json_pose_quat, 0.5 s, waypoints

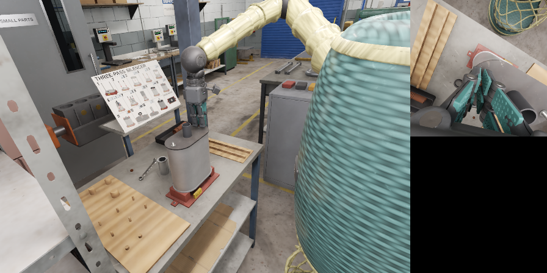R 540 -288 263, -1 1 -100, 5 100 1, 6. Base. Camera 240 414 627, 33 -81 -49, -94 -33 -7
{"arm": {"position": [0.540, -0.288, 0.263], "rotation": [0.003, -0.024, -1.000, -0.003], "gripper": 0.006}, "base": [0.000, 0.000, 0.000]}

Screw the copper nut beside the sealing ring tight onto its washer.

{"arm": {"position": [0.540, -0.287, 0.263], "rotation": [0.002, -0.511, -0.859, 0.000], "gripper": 0.000}}
